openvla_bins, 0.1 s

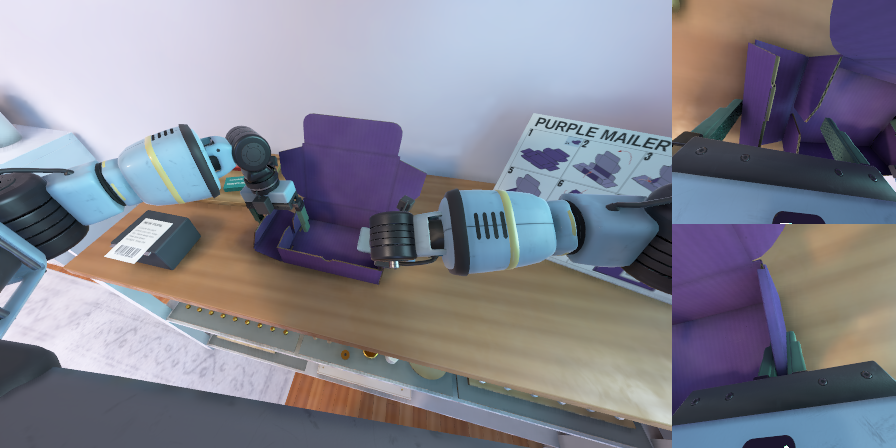R 116 62 548, 14 20 97, 96 20 -18, 9. L -132 2 570, 17 69 70, 96 6 -28, 110. Base. Head 8 48. Camera 472, 0 -67 -74

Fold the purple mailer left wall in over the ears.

128 128 128 128 128 128 0 130 125 125 127 131 126 255 128 128 128 128 128
